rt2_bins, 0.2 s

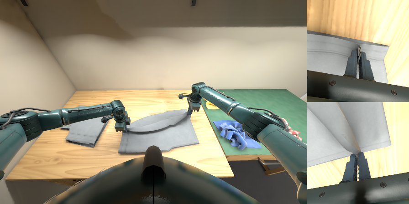R 568 -250 850, 0 0 -100, 100 0 0, 5. L 447 179 825, 0 1 -100, 100 0 0, 6. Base. Head 0 45. Camera 111 0 1411, 71 0 -71, 0 -100 0

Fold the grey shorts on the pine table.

0 138 129 111 128 128 128 239 132 128 120 128 128 128 238 128 128 128 128 128
